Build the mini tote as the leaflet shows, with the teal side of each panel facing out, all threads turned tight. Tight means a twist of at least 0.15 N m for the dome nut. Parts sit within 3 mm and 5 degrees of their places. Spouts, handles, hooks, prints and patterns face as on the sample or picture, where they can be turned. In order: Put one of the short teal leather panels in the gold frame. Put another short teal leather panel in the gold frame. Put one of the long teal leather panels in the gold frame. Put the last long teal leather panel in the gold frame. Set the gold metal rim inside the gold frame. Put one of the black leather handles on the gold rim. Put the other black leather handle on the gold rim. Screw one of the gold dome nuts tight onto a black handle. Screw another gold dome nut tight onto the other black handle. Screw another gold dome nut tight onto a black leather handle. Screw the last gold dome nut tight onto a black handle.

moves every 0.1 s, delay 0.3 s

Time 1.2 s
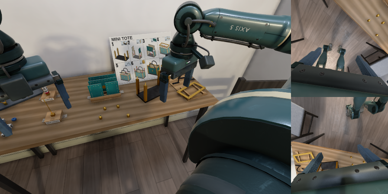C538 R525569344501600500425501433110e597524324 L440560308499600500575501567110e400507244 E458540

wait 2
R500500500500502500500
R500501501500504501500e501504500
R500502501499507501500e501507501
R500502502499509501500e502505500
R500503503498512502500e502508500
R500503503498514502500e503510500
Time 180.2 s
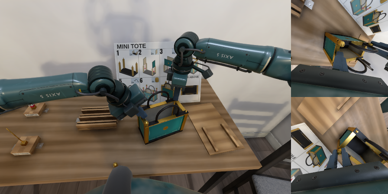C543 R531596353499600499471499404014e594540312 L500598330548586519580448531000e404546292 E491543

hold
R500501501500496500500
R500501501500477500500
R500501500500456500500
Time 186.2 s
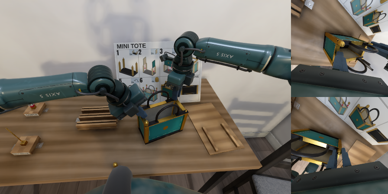C543 R531596353499600499567501574015e594539312 L500598330548586519580448532000e403546292 E491543

R500500500500556500500
R500500501500556500500e500498500
R500500501500556500500
R500500500500556500500
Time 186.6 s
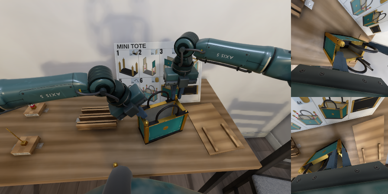C543 R531596353499600499600501500015e594540312 L500598330548586519580448532000e404546292 E491543

R500500500500556500500
R500500500500556500500
R500500500500556500500e499498501
R500500500500556500500
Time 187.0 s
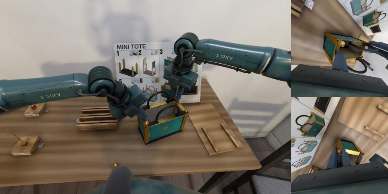C544 R532600351499600499567500426015e595543311 L502601329548586519579448532000e405549290 E491543

R500500500500552500500
R500500500500533500500
hold
R500500500500502500500
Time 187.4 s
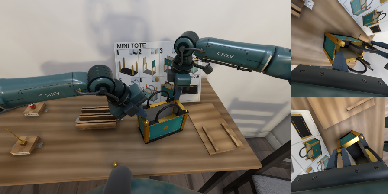C543 R531596353499600499490499400015e594539312 L500597330548586519580448531000e404546292 E491543

hold
hold
R500500500500500500510
R500500500500500500507
hold
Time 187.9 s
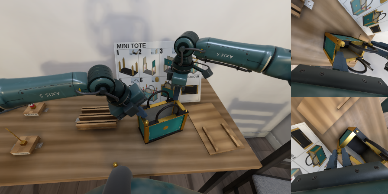C543 R532599352499600499471499404015e594543312 L501600330548586519580448531000e404549292 E491543

hold
R501501501500496500500
R500501501500478500500
R500500500500458500500
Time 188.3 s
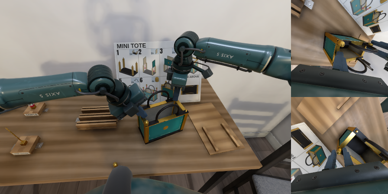C543 R531596353499600499471499404022e594540312 L500597330548586519580448531000e404546292 E491543

R500500500500448500500
R500500500500446500500
R500500501500446500500
R500500501500447500500e500497500
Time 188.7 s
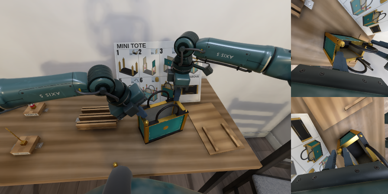C543 R531596353499600499502499400022e594540312 L500597330548586519580448531000e404546292 E491543

R500501500500447500500
R500501500500446500500
R500501500500447500500
R500500501500448500500
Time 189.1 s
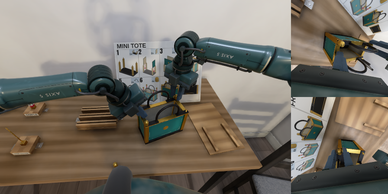C543 R531596353499600499573500432022e594540312 L500597330548586519580448531000e404546292 E491543

R500500500500447500500
R500500500500447500500
R500500500500447500500
R500500501500447500500e499496501
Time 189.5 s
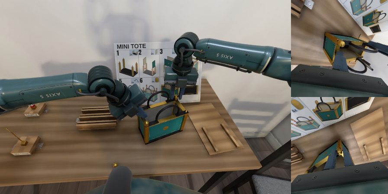C543 R531597353499600499600501505022e594540312 L500598330548586519580448531000e404546292 E491543

R500501501500447500500
R500500501500446500500
R500500500500447500500
R500500500500447500500
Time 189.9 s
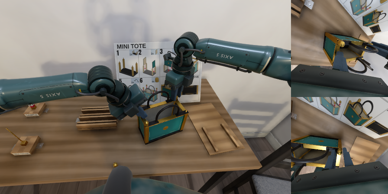C543 R531596353499600499567501575022e594540312 L500598330548586519580448531000e404546292 E491543

R500501500500447500500
R500501500500446500500
R500500500500447500500
R501500501500447500500
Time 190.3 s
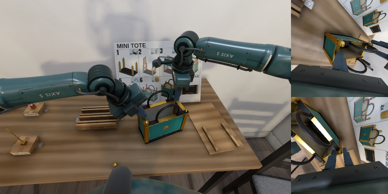C543 R531596353499600500493500600022e594539312 L500597330548586519580448531000e404546292 E491543

R501501501499446500500e500497500
R500501500499447500500
R499500500500447500500
R500500500500450500500
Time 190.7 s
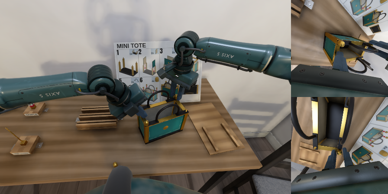C543 R531596353499600500424499565022e594539312 L500597330548586519580448531000e404546292 E491543

R500500501500468500500
hold
hold
hold
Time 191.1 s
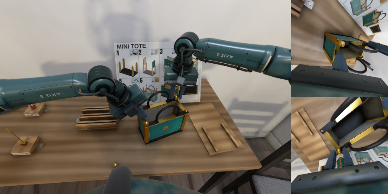C543 R531596353499600499400499493022e594539312 L500598330548586519580448531000e404546292 E491543

R500500500500500500478
hold
hold
hold
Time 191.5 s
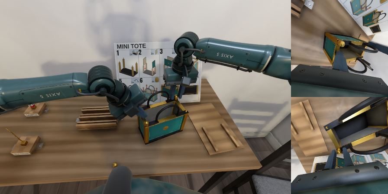C543 R531596353499600499401499483022e594539312 L500598330548586519580448531000e404546292 E491543

R500500500500512500500
R500500500500532500500
R500500500500546500500
R500500500500551500500
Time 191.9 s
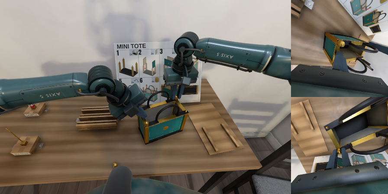C543 R531596353499600499401499483014e594539312 L500598330548586519580448531000e404546292 E491543

R500500500500552500500e499497501
R500500500500552500500
R499500500500551500500
R499500500500551500500
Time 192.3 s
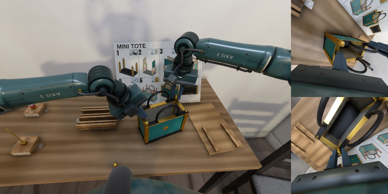C543 R531596353499600499409499541014e594540312 L500598330548586519580448531000e404546292 E491543

R499500500500551500500
R499500500500552500500
R499500500500551500500
R500500500500552501500
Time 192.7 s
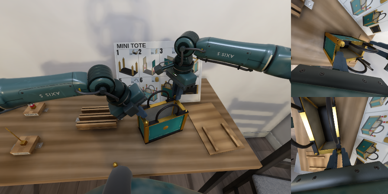C543 R531596353499600500463500593014e594539312 L500597330548586519580448531000e403546292 E491543

R500500501500553501500e500499500
R500501501500554500500
R500501501500553500500
R500501500500552500500
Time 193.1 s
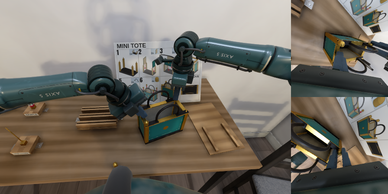C543 R531596353499600499537501593015e594540312 L500597330548586519580448531000e404546292 E491543

R500501500500553500500e499498501
R500501500500553500500
R499501499499548500500
R498501498499539501500
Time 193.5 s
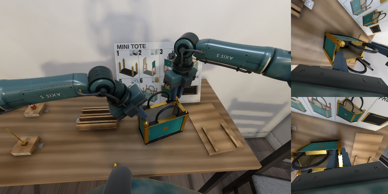C543 R531597353499600500591501541015e594541312 L500598330548586519580448531000e404546292 E491543

R497500499500528501500
R497500499500520501500
R497500500500512501500
R497501500
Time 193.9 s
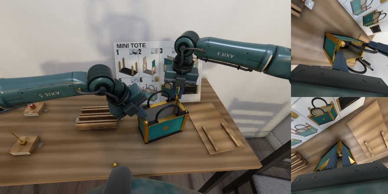C543 R531596353499600500596501474015e594539312 L500597330548586519580448531000e403545292 E491543

hold
hold
R497500500500501501511
hold
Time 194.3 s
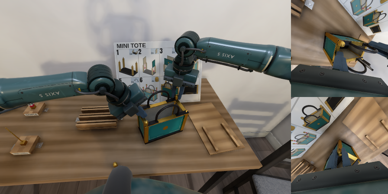C543 R531596353499600500590501456015e594539312 L500597330548586519580449532000e403545292 E491543

hold
hold
hold
hold
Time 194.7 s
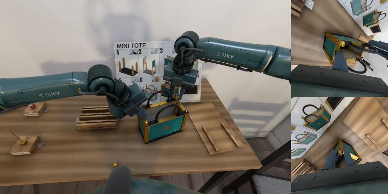C543 R531596353499600500589501455026e594539312 L500597330548586519580448532000e404546292 E491543

R501490500 L499493500
R501477500 L498482500
R500462500 L490469504499500502500
R498454498499497500508 L478464508498500506500
R490460491499485499500 L467466512497500509500
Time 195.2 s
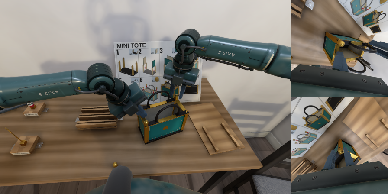C543 R532596352498600500589501455026e595542311 L501598330548586518580449532000e404548292 E491543

R481471483500472499500 L461470514496500510500
R475484477500463500500 L459472515495500511500
R473495475500460500500e489494505 L459472516495500512500
R473501474500458500500 L459472516495500512500
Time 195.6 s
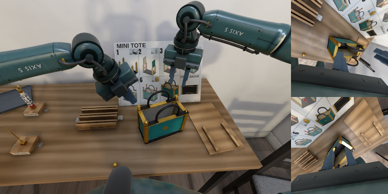C543 R529579350499600499595501469034e593535312 L490584334539591516584458533000e402539291 E491543

R472501474500458500500 L458472515496500511500
R472501474499458500500 L458472516496500511500
R472500474499459500500 L458471516496500512500
R473501474500459501500 L460472515495500512500
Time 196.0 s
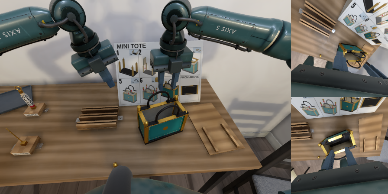C543 R516577337499600500593501536034e587533315 L470571342521597508591477536000e400529289 E491543

R473501474500459501500 L463475514496500510500
R473500474500458500500 L472480511497500508500
R472500474500458500500 L480487507498500506500
R472500474499459500500 L490494504
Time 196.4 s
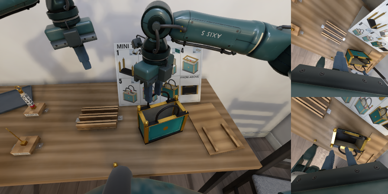C543 R506577327499600499561501579034e580533317 L454559348507600502593493537000e403523289 E491543

R473500473499459500500 L497498502
R473500474500459500500
R473501474500459501500
R472501474500458501500
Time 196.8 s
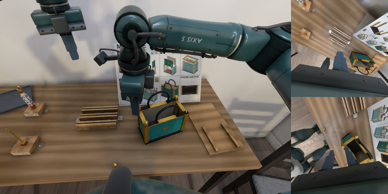C543 R494577316499600499502501600034e569534320 L447554350500600500593500537000e406519290 E491543

R473502475500459500500
R475511476500461500500
R478524479500466500500
R487539488500480500500
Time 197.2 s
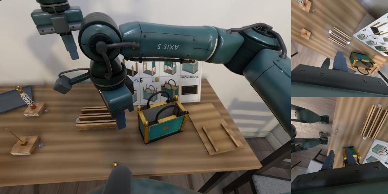C543 R482577305499600499443500582034e556535321 L447554350500600500593500537000e406519290 E491543

R496549496500493500500
R501554500
R501553501
R500547501500500501500
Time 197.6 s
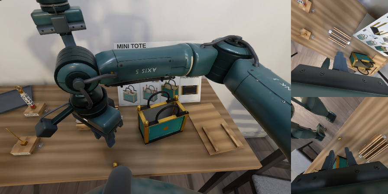C543 R475590298500600499416501554034e546540320 L447554350500600500593500537000e406519290 E491543

R500541500
R501531500
R501522500
R500512501
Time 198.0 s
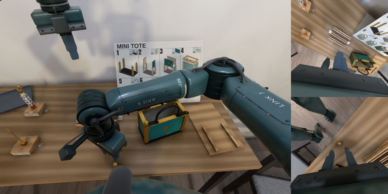C543 R475611297499600498415500553034e546552320 L447554350500600500593500537000e406519290 E491543

hold
R500500500
hold
R500501500
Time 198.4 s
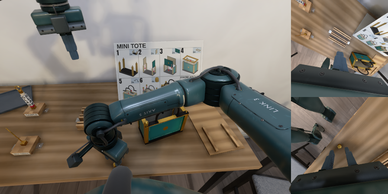C543 R475619298499600498416500553034e547557319 L447554350500600500593500537000e406519290 E491543

R500507500
R500514500
R500518500
R500519499
R500518500
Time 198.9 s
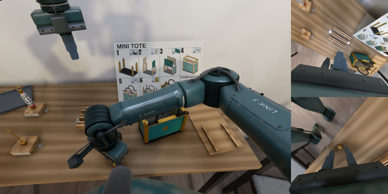C543 R475622297499600499416500554034e547557319 L447554350500600500593500537000e406519290 E491543

R500515500
R500508500
hold
hold
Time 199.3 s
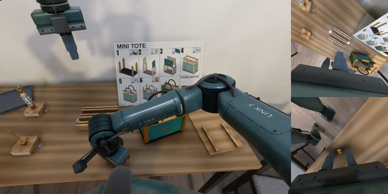C543 R475629297499600498416500554034e546561318 L447554350500600500593500537000e406519290 E491543

R500500500500500500466
hold
hold
hold
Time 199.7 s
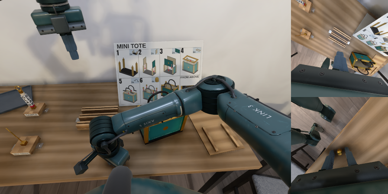C543 R475631297499600498416500554032e546562317 L447554350500600500593500537000e406519290 E491543

hold
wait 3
R500489500500499500500
R500477500500498500500
R500465500500496500500
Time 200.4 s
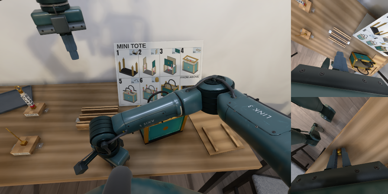C543 R475631297499600498416500554014e546562317 L447554350500600500593500537000e406519290 E491543

R500456499500495500500
R500450500500494500500
R500449500499494499500
R499448500499494499500
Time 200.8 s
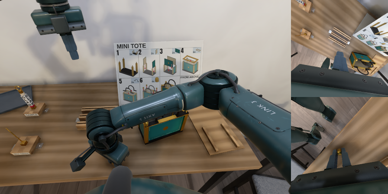C543 R475622297499600499414500551014e547558319 L447554350500600500593500537000e406519290 E491543

R499449499500494500500 L501501499
R503450501500493500500 L509506496501500498500
R509452505500491500500 L519513493502500495500
R521461512500486500500 L531521489503500492500
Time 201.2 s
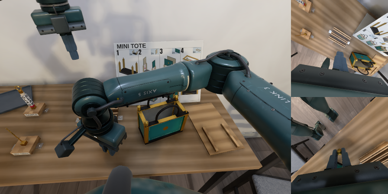C543 R475599297499600498410500543014e546546320 L447554350500600500593500537000e406519290 E491543

R532473518500482500500 L539527486504500490500
R541485524500480500500e544489499 L543530484504500488500
R544495525500480499500e549490496 L544529484504501488500e493519500
R545499526500479499500e549498494 L544530484505501488500e496517501
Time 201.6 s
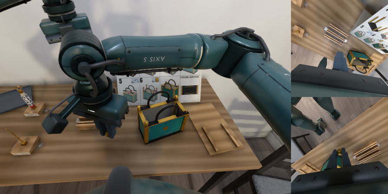C543 R479580300499600499404499528014e551536321 L455560347507600503593493537000e404522290 E491543

R545500526500479500500e548504491 L545530484505500488500
R546501526500479500500 L544531483504500487500
R545500525500479499500 L543529484504501488500
R545500525500479499500 L541528484504500488500
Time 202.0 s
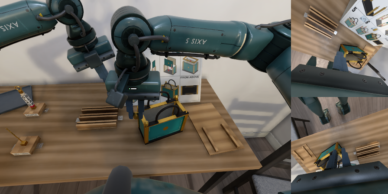C543 R498576310499600499400499498014e571533320 L474573340524597509590474534000e401530290 E491543

R545500525500479500500 L537527486504500489500
R545500526500479500500 L527526490503500492500
R543503525501479499500 L516523494502500496500
R536516521501477499500 L507521497501500498500
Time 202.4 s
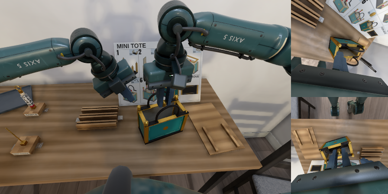C543 R517575321499600499405499467014e590536314 L492586333541590515584456532000e402540291 E491543

R527529515500475500500 L502518499
R515536508500478500500 L500514500
R505536502500484500500 L500509501
R499529500501491500500 L500506500
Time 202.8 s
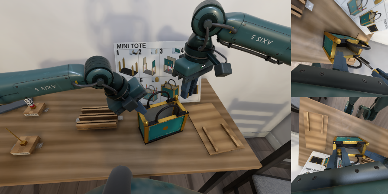C543 R535578332499600499421499439014e603539306 L501596330548586518580449531000e404548292 E491543

R499520500 L500505500
R500511500500500500500 L500503500
R500504500 L500504500
hold
